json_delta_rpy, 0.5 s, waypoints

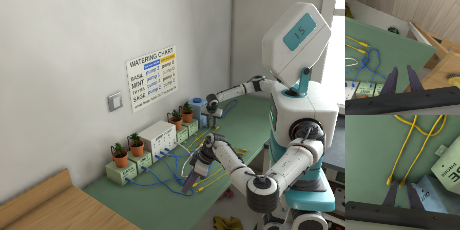R 444 -565 20, 4 -42 -91, 98 -16 12, 28. L 497 231 155, 47 0 -88, 1 100 1, 31. Base. Camera 329 1154 955, 19 -88 -44, -98 -19 -6

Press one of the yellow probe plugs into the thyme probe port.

{"right": {"position": {"x": -0.4, "y": 0.3, "z": -1.8}, "rotation": {"roll": 0.0, "pitch": 0.0, "yaw": 0.5}, "grip": 0.00}, "left": {"position": {"x": 0.0, "y": 0.1, "z": -0.1}}}
